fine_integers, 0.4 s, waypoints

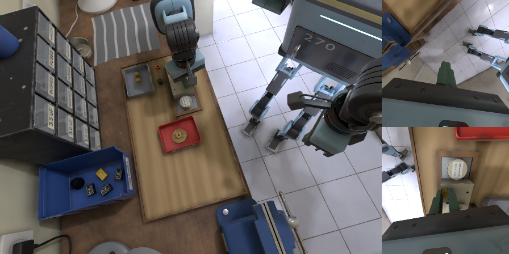R 411 -332 958, 1 0 -100, 92 -38 1, 14. L 426 55 1086, 0 0 -100, -100 -4 0, 0. Base. Camera 670 -50 1532, -22 -28 -93, -62 78 -9
41057,-33209,95798,26056,17429,145,1440,42585,5484,108560,-22645,21684,-4,0,0,0,0

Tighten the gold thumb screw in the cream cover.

41040,-33217,95817,15885,27019,21,2940,42580,5483,108553,-22645,21687,0,15,-9,-11,0
